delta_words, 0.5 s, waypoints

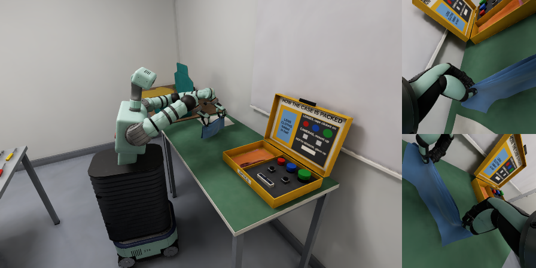R 7 628 1345, 0 100 0, 91 0 -42, 0, tips 13 37 102, 18 48 105, 4 47 104. L 123 627 1469, 0 100 1, -91 0 42, 1, tips 14 -34 103, 18 -47 105, 4 -48 104. Base. Camera 1556, -2 46 89, 100 4 0

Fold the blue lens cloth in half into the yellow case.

R left 2 down 3 away 18 cw 6t501510496i499490496m500497499 L right 14 down 1 away 2 cw 6 close 1t500495498i500504498m500501500 B500500500
